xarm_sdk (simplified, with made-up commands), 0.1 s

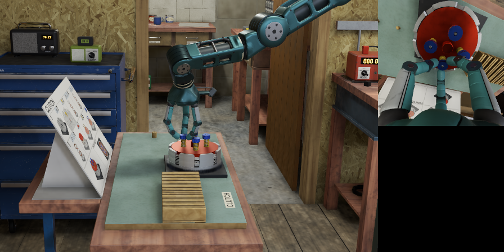R 594 77 123, 0 0 -100, 13 99 0, 20, tips 0 -15 151, 19 11 152, -16 9 152. Base. Camera 555 1656 597, 1 -96 -27, -100 -2 2
arm.set_servo_cartesian([593.7, 77.2, 122.9, 180.0, -0.1, 172.4])
arm.set_gripper_position(117)
arm.move_thumb(0.0, -14.9, 151.5)
arm.move_index(18.8, 10.9, 152.2)
arm.move_middle(-16.2, 9.3, 151.8)
base.move(0.0, 0.0, 0.0)

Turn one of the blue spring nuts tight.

arm.set_servo_cartesian([593.2, 79.1, 123.1, 179.9, -0.2, 172.4])
arm.set_gripper_position(134)
arm.move_thumb(0.0, -15.8, 150.5)
arm.move_index(21.3, 12.4, 151.2)
arm.move_middle(-18.7, 10.8, 151.8)
base.move(-0.1, 0.0, 0.0)
